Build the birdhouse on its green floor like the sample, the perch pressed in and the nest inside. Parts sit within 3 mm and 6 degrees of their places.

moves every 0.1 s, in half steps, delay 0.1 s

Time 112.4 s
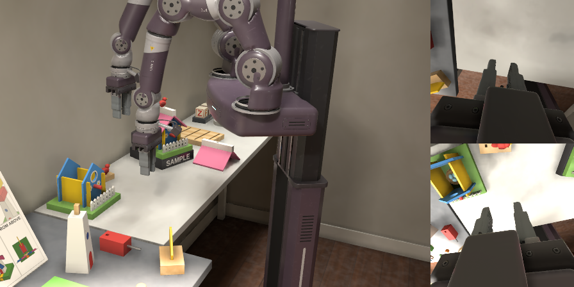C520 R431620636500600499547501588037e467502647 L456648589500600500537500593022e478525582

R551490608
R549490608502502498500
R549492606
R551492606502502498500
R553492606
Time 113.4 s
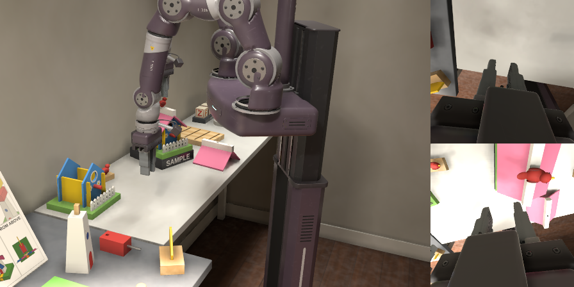C520 R458618690499600499550502587037e482496678 L456648589500600500537500593022e478525582

R599552523
R602558509
R602562501
R600564497
R598564497
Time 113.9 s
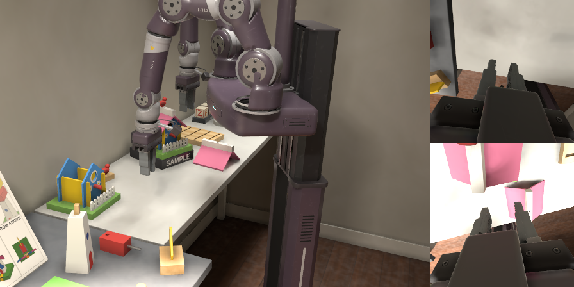C520 R483632697500600500550501587040e486505694 L456648589500600500536500593022e478525582

R600564499502502498500
R600564497
R596566495
R586568495
R562562498
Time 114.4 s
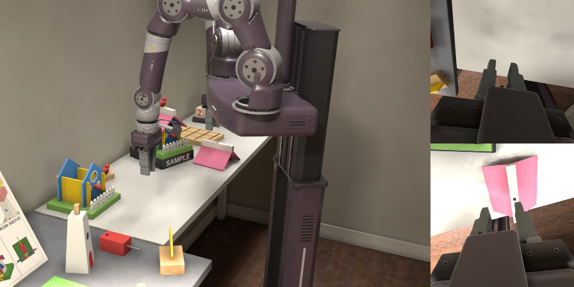C520 R507649696499600499550501587040e505524713 L456648589500600500537500593022e478525582

R538550497
R516528498
hold
R500500498
hold
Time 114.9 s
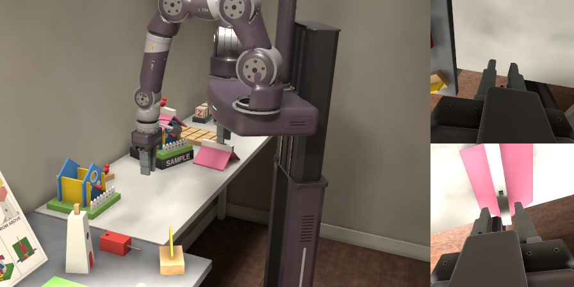C520 R515659696499600499550501587040e516536719 L456648589500600500536500593022e478525582

hold
hold
R502498498
hold
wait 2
R500516502
